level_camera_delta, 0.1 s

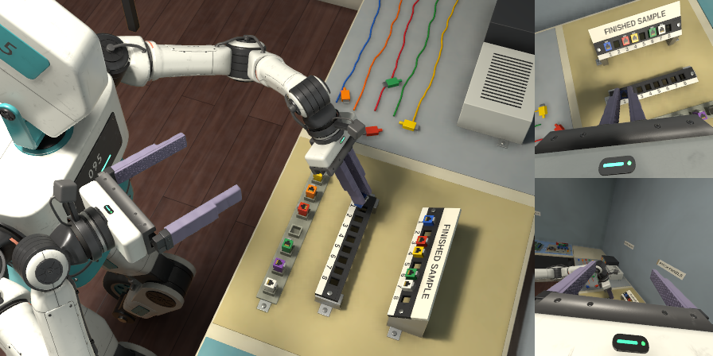R -109 855 594, 79 7 61, 62 -14 -78, 128. L 163 1234 791, 42 87 -26, -52 -1 -86, 17. Camera 1329, -2 83 56, 100 2 0

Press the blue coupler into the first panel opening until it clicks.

R500500500500500500500 L507511502500485500483
